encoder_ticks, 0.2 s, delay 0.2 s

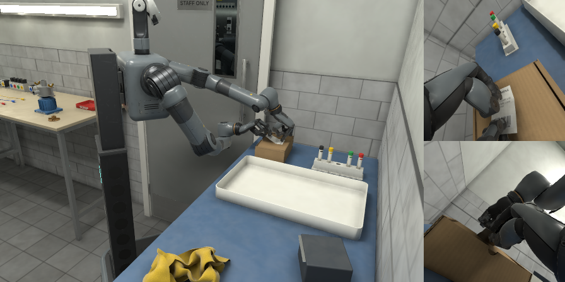R joints 27 11 -55 67 -68 -99 103, 609 -132 96, 61 -64 -46, 33 -33 89, 0, tips 17 40 122, 24 54 124, 6 54 124, -14 43 57. L joints 79 -1 -79 47 56 -55 37, 659 -182 86, -1 15 -99, -83 55 9, 0, tips 29 -41 82, 23 -45 123, 6 -44 75, -13 -40 67. Torso joints 706. Base. Camera -209 -1314 639, 37 85 -38, 92 -39 2
2358,2172,1427,2807,1274,926,3224,0,17,40,122,24,54,124,6,54,124,-14,43,57,2950,2040,1152,2581,2681,1424,2468,0,29,-41,82,23,-45,123,6,-44,75,-13,-40,67,706,0,0,2048

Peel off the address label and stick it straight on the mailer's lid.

2359,2172,1428,2806,1275,927,3224,6,17,36,122,24,58,124,6,58,123,-13,43,57,2948,2032,1148,2567,2684,1429,2464,0,25,-43,80,24,-54,126,6,-44,75,-13,-40,67,705,0,0,2048
